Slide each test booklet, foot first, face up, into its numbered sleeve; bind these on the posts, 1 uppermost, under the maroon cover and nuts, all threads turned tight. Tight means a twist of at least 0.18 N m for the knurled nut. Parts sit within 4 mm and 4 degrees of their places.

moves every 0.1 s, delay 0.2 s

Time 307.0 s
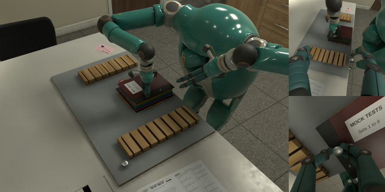C542 R501713493500600500493500600015t500484645i512516646m488516646e453654550 L547655453452571552573500568126t500575645i512426647m488426647e648621410

R500499501500554500500
R500499501500554500500e500500501
R500499501501555500500
R500499500501555500500
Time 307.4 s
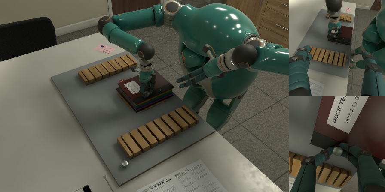C542 R500713493500600500559500581015t500484645i512516646m488516646e453656551 L547655453452571552573500568126t500575645i512426647m488426647e648621410

R500499500500555501500
R500499500500554501500
R500499500500554500500
R500499500500555500500
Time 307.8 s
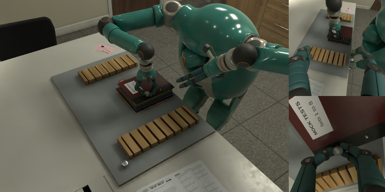C542 R500713493500600500599500510015t500484645i512516646m488516646e453657551 L547655454452571551573500568126t500575645i512426647m488426647e648621410

R500499499500555500500
R500499499501555500500e500501499
R500499499501555501500
R500499499500555501500
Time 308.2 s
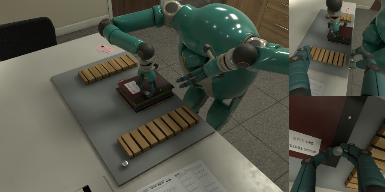C542 R500714494500600500575500434015t500484645i512516646m488516646e454659552 L547655454452571551573500568126t500575645i512426647m488426647e648621410

R500499499500555501500
R500499499500555500500
R499499498500555500500
R499499498501555500500
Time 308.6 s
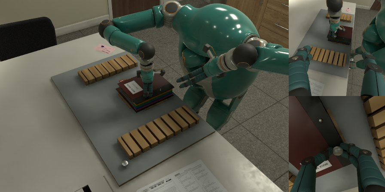C542 R501714494500600500501500400015t500484645i512516646m488516646e454661552 L547655454452571551573500568126t500575645i512426647m488426647e648621410

R499499498501555500500
R499499499500555501500t500517492i500487495m500487495
R499499499500555501500t500503499i500498499m500498499e501501500
R499499499501555500500t500499500i500501500m500501500
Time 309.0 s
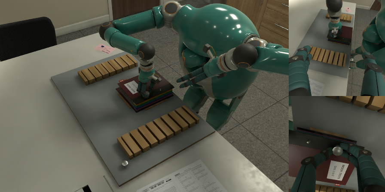C542 R501714494500600500427500432015t500483645i512515646m488516646e454664552 L547655454452571551573500568126t500575645i512426647m488426647e648621410

R499499499501555500500t500498500i500503500m500503500
R499500500500537500500t500498499i500504500m500504500
R499500500500495500500t500498499i500504500
R500500500500460500500
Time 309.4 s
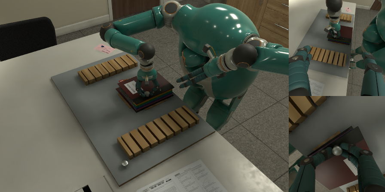C542 R501713493500600500400500505021t500480645i512518646m488518646e455665551 L547655454452571551573500568126t500575645i512426647m488426647e648621410

R500500501500447500500t500499500
R500500501499445500500
R500500500499445500500i500501500m500501500
R500500500500445500500
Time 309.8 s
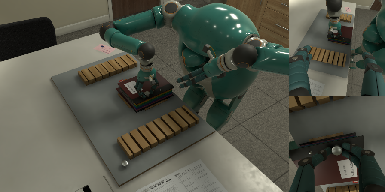C542 R501713494500600501413500451026t500478645i512521646m488521646e455664551 L547655453452571552573500568126t500575645i512426647m488426647e648621410

R499500500500445500500t500499500i500501500m500501500e498492500
R499500500500445499500m500501500
R500500500500446499500
R500500500500446500500
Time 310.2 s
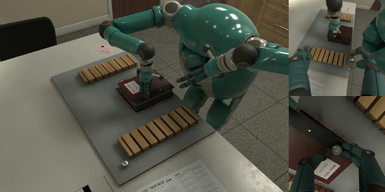C542 R500713493500600500478500402027t500477645i512522646m488522646e454662552 L547655454452571552573500568126t500575645i512426647m488426647e648621410

R500500500499445500500
R500500500499445500500
R499500500500446500500
R499500500500446500500e499492500
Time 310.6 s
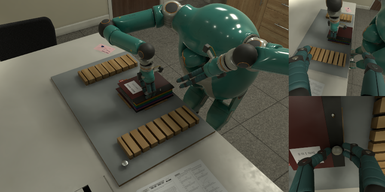C542 R500713494500600500557500418028t500477645i512522647m488522646e454660552 L547655453452571551573500568126t500575645i512426647m488426647e648621410

R500500500500445499500
R500500499500445499500
R500500499499446500500
R500500500499445500500
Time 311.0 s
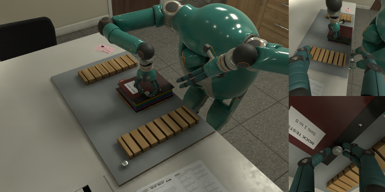C542 R500713493500600500599500487028t500477645i512522647m488522646e453657552 L547655454452571551573500568126t500575645i512426647m488426647e648621410

R500500500500445500500
R500500500500446500500t500505501i500495500m500496500
R501500500500446500500t500509501
R501500500499445500500t500504500i500495500m500496500
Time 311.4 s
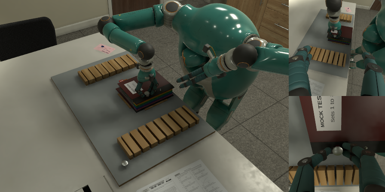C542 R500713493500600500576500565028t500477645i512522647m488522646e453656551 L547655454452571552573500568126t500575645i512426647m488426647e648621410

R501500500499445499500t500500499i500495500m500496500e499493500
R501500500500454499500t500499499i500495500m500496500
R500499500500475500500t500511497i500495498m500495499
Rt500522491i500488494m500489495
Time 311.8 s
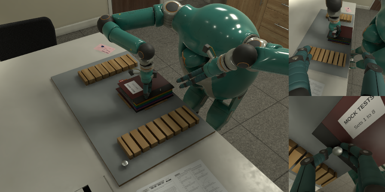C542 R501714493500600500505500600020t500480646i512517647m488518646e453654551 L547655454452571552573500568126t500575645i512426647m488426647e648621410

Rt500524490i500485493m500487494
Rt500524489i500483493m500485493
R500500501500509500500t500527486i500480491m500481492
R499500501500530500500t500528485i500479491m500480491
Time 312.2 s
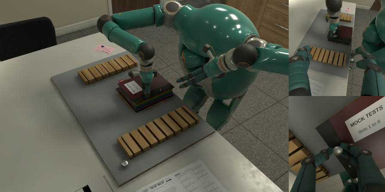C542 R501713493500600500492500600016t500483645i512516646m488517646e453654551 L547655453452571552573500568126t500575645i512426647m488426647e648622410

R499499501501548500500
R500499501501554500500i500480491
R500499501501555500500t500527486
R500499501501555500500
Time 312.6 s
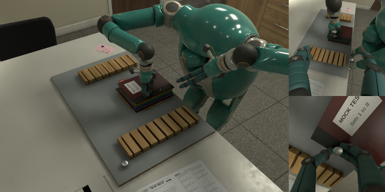C542 R500714493500600500541500591015t500484645i512515646m488517646e453655551 L547655453452571552573500568126t500575645i512426647m488426647e648622410

R500499501500555501500t500526487m500481492
R501499501500555501500t500525488i500482492m500482492
R501499501501554500500
R501499501501554500500t500526487i500481492m500481492e500501501
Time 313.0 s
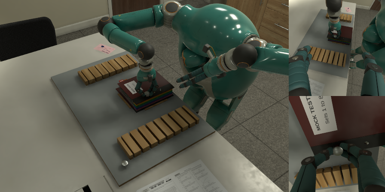C542 R500714493499600500595501530015t500484645i512515646m488517646e453657551 L547655454452571552573500568126t500575645i512426647m488426647e648622410

R501499500500555500500t500527486i500480491m500480491
R501499500500555500500
R501499500500555500500
R501499499500555500500
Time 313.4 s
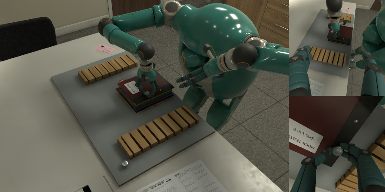C542 R500714494500600500587500450015t500484645i512515646m488517646e454658552 L547655454452571551573500568126t500575645i512426647m488426647e648621410

R501499499501555500500
R501499499501555500500
R501499499500555501500e500501499
R500499499500555501500
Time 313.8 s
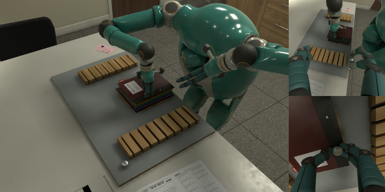C542 R501714494500600501522500402015t500484645i512515646m488517646e454661552 L547655454452571552573500568126t500575645i512426647m488426647e648621410

R500499499500549500500
R500499499500535500500
R499499499500524500500
R499499499500520500500
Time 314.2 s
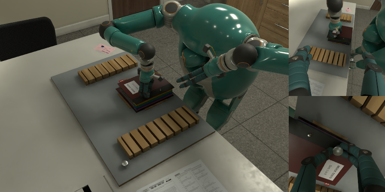C542 R501714494500600500450500414015t500484645i512515646m488517646e454662552 L547655454452571551573500568126t500575645i512426647m488426647e648621410

R500500500500499500500
hold
hold
hold
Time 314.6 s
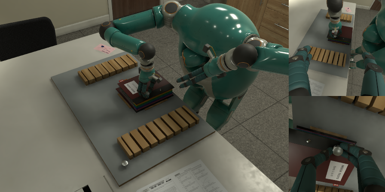C542 R501714494500600500439500421015t500484645i512515646m488516646e454663552 L547655454452571551573500568126t500575645i512426647m488426647e648621410

hold
R500499499500503500500
R499499499500506500500
R499498498500508500500
R499498498500511500500
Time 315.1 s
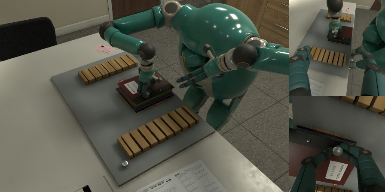C542 R501714494500600500437500422015t500484645i512515646m488516646e454663552 L547655454452571551573500568126t500575645i512426647m488426647e648621410

R500499498500513500500
R500499499500515500500
R499498499500513500500
R499498499500509500500
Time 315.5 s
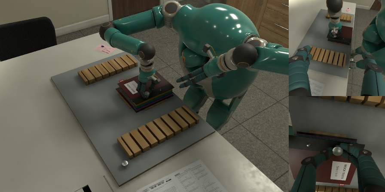C542 R501714494500600500425500434015t500484645i512515646m488517646e455664551 L547655454452571551573500568126t500575645i512426647m488426647e648621410

R499499499500508500500
R499499499500508500500
R499498499500507500500
R499498499500507500500
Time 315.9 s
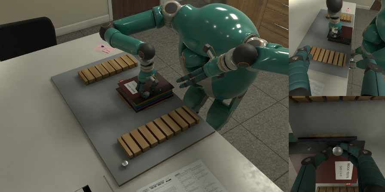C542 R501714494500600500416500445015t500484645i512515646m488516646e455664551 L547655454452571551573500568126t500575645i512426647m488426647e648621410

R499499499500507500500
R499499499500508500500
R499498499500508500500
R499498499500507500500
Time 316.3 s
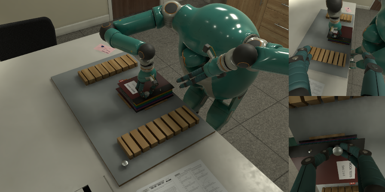C542 R501714494500600501411501454015t500484645i512515646m488517646e455665551 L547655454452571551573500568126t500575645i512426647m488426647e648621410

R499499499500507501500
R499498499500509501500
R499498498500514500500
R499499498500518500500
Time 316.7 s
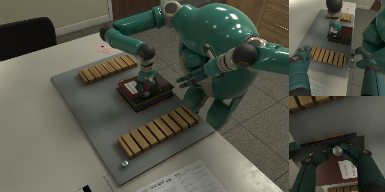C542 R501714494500600501407500463015t500484645i512515646m488517646e455665551 L547655454452571551573500568126t500575645i512426647m488426647e648621410

R499498499499521500500
R499498499500522500500
R499499498500521500500
R499498498500520500500
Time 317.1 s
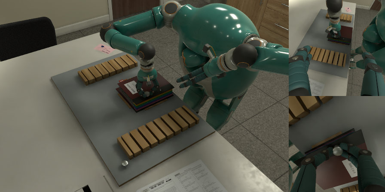C542 R501714493500600500401500489015t500484645i512515646m488517646e455666551 L547655454452571551573500568126t500575645i512426647m488426647e648621410

R499498499500516500500i500480491m500479491
R499498499500511500500
R499498499500508500500
R499498499500508501500
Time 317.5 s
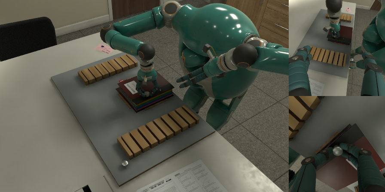C542 R501714493501600501401500514015t500484645i512515646m488517646e455667551 L547655454452571551573500568126t500575645i512426647m488426647e648621410

R499498499500508501500
R499498499500507500500
hold
hold
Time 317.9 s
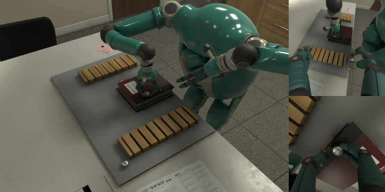C542 R501714493500600501403500525015t500484645i512515646m488517646e456667551 L547655454452571551573500568126t500575645i512426647m488426647e648621410

R499498499500504500500e499496500
R499498499500507500500
R499498499499508500500
R499498499499509500500
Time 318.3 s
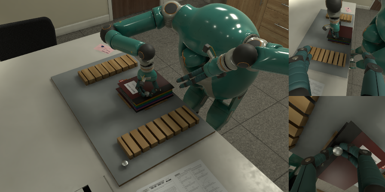C542 R501714493500600501404500530015t500484645i512515646m488517646e455667551 L547655454452571551573500568126t500575645i512426647m488426647e648621410

R499498499500508500500
R499498499500507500500
R499498499500505500500
R499498499500504500500
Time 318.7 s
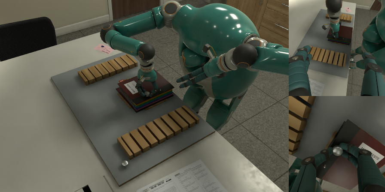C542 R501714493501600500408500540015t500484645i512515646m488517646e455667551 L547655454452571551573500568126t500575645i512426647m488426647e648621410

hold
hold
R500498499500499501500t500521491i500485494m500483493
R500498499500498501500t500507497i500495498m500494498
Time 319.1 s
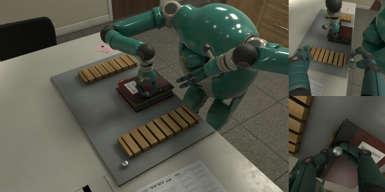C542 R501714493501600500410500543015t500484645i512515646m488517646e455668551 L547655454452571552573500568126t500575645i512426647m488426647e648621410

Rt500499500i500501500m500501500
Rt500498500i500502500m500502500
Rt500497500i500503500m500503500
Rt500496500i500504500m500503500
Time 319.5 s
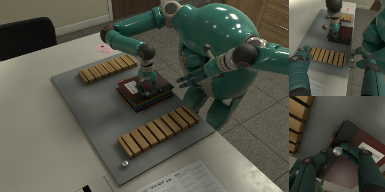C542 R501714493500600500409500542019t500482645i512516646m488519646e456667551 L547655454452571551573500568126t500575645i512426647m488426647e648621410

Rt500492500i500508500m500507500
Rm500505500 Lt500499500i500501500m500501500
Rt500496500 L497502498500498499500t500491500i500509500m500509500
R500499500 L493506495499494498500t500488500i500512500m500512500
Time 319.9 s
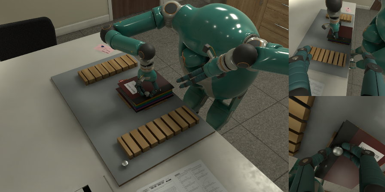C542 R501713493500600500409500542030t500476645i512522646m488524646e456667551 L547655454452571552573500568126t500575645i512426647m488426647e648621410

R500494500500501500500i500501500 L485512489498488497500t500489500i500511500m500511500
R499488500500502500500 L477519484496482495500t500492500i500511500m500511500
R498481502500502499500e496481501 L473524480496478493500t500494500i500511500m500511500
R498474505499502499500e493470506 L470525479496476492500t500494500i500511500m500511500
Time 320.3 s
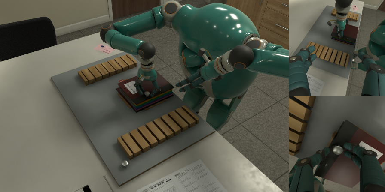C542 R501711493500600500410500543035t500473645i512525646m488526646e455667550 L542659450448574543563499578106t500562646i512439647m488439647e646623408

R494471513498503498500e493472518 L470528480496473491500t500494500i500511500m500511500
R489473523497505496500 L470531483496470490500t500493500i500511500m500511500
R484476533496506495500 L471532484497468489500t500492500i500511500m500511500
R480478539496507494500 L471533484498467489500t500492500i500511500m500511500
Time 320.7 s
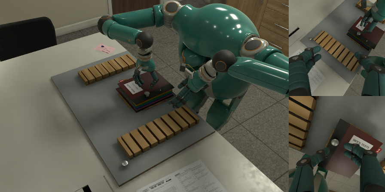C542 R499700497502600498412503547035t500473645i512525646m488526646e453656554 L529672440447583518529498596085t500555646i512453647m488453647e630631399

R480479541495508494500 L471533483500467489500t500491500i500512500m500512500
R480480541495509494500 L470532481501469489500t500491500i500512500m500512500e446513501
R481481540495508493500 L470529480502471490500t500491500i500505500m500505500e451512505
R482482538496508493500 L472525481503472491500t500489500i500506500m500506500
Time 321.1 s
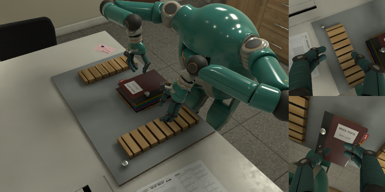C542 R491690514510599489418514556035t500473645i512525646m488526646e453647582 L516686432459591493480498598061t500545646i512466647m488466647e605640395

R482483535496507495500 L473521481504473491500t500488500
R483483533496507495500 L471516479504473492500t500498499i500503499m500503499
R483483533496507495500e559446534 L470513478505472493500t500491498i500509498m500509498
R481481536495508495500e558460527 L468515477507471493500t500498500i500501500m500501500
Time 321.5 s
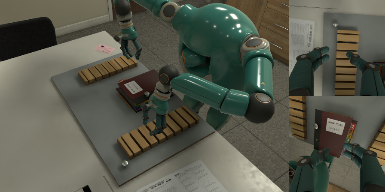C542 R483682530517597481427526563035t500473645i512525646m488526646e470628614 L504696423477596485441499581042t500532646i512473647m488473647e586645398

R480479539495508494500e555472522 L466518475508469494500t500490498i500505499m500505499
R480480541495508494500e546484518 L467521475508469495500t500499501i500497501m500497501
R480480541495508494500e534500518 L469524476509470496500
R480480539495508494500e523513519 L473524480507475498500t500502501
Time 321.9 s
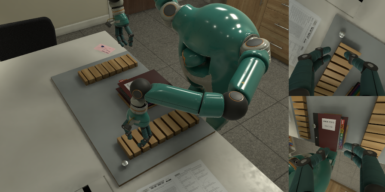C542 R475674546523593471437537569035t500473645i512525646m488526646e496608626 L490704413494599490411499546031t500526645i512478646m488478646e569649405

R481482538496507494500e515518516 L480528485505482499500
R485485531497505496500e509514511 L488527490503489500500i500499500m500499500
R491490520498504497500e504511508 L496525495
R495495511e500508505 L499520498
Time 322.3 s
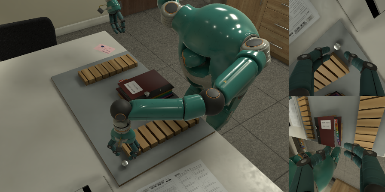C542 R467665563526588461449547572035t500473645i512525646m488526646e508612634 L480715405500600500401500514035t500527646i512475647m488475647e554655415

R498498505500501499500 L500514500
L500508501
R500500500 L500503500
hold
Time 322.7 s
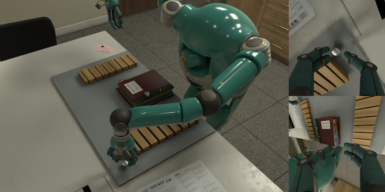C542 R465663568527587458453550573035t500473645i512525646m488526646e509615637 L480723405500600500401500512036t500527646i512474647m488474647e553659418

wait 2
L500502500
L500505500t500495500i500505500m500505500
L500508501
L501509501t500494500i500505500m500505500
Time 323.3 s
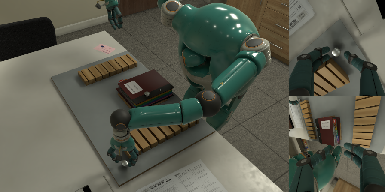C542 R465663568527587458453550573035t500473645i512525646m488526646e509615637 L479724405500600500401500512036t500527646i512474647m488474647e553659418

L501508501t500494500i500506500m500506500
L501506501t500495500i500505500m500505500
L500503500t500494500i500506500m500506500
Lt500499500i500506500m500501500
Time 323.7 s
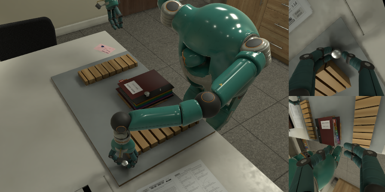C542 R465663568527587458453550573035t500473645i512525646m488526646e509615637 L480727405500600500401500512023t500520646i512480647m488480647e553661419

Lt500495498i500504499m500504499
Lt500490496i500506497m500508497
L500500500
Lt500490496
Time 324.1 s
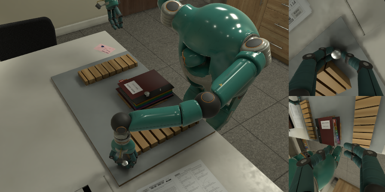C542 R465663568527587458453550573035t500473645i512525646m488526646e509615637 L480728405500600500401500512019t500519646i512484647m488482647e553661419

hold
hold
L500494500i500507497m500508497
L500487501
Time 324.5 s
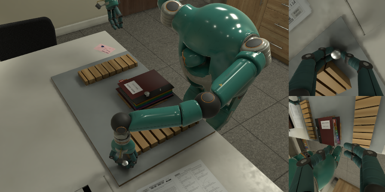C542 R465663568527587458453550573035t500473645i512525646m488526646e509615637 L480728405500600500401500512017t500517645i512483647m488483647e553662419

L502478504500498500500t500490496
L504471510500496500500
L507467519500494500500i500508498m500509497
L510466527501492500500t500489496
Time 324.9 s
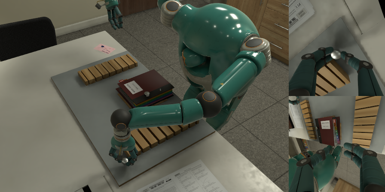C542 R465663568527587458453550573035t500473645i512525646m488526646e509615637 L480723406500600500401500511017t500517645i512484646m488483647e554659417

L512467531501490499500
L513468534501489499500t500488495i500509497m500511496
L515474537501488500500
L516481539501486500500
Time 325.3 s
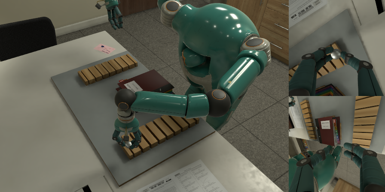C542 R465663568527587458453550573035t500473645i512525646m488526646e509615637 L484708417500600500400500499017t500517645i512483647m488483647e558653412

L517490542501485499500
L518497546501485499500
L518500547501485500500
L518500547501484500500
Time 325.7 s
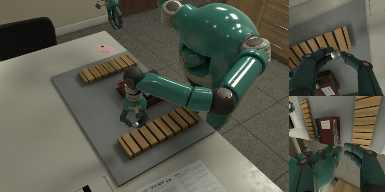C542 R465663568527587458453550573035t500473645i512525646m488526646e509615637 L491699434500600500402500479017t500517645i512484647m488483647e561650410

L519500547501484499500
L519500546501485499500
L518500546501485499500
L518500547501484499500
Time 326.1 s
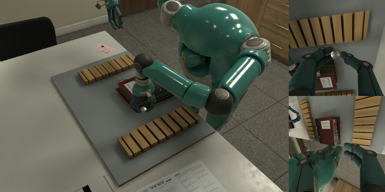C542 R465663568527587458453550573035t500473645i512525646m488526646e509615637 L499699455500600500410499457017t500517645i512484647m488483647e559651412

L519500547501484499500
L519500546500484500500
L518500546500484500500
L518500546501484499500
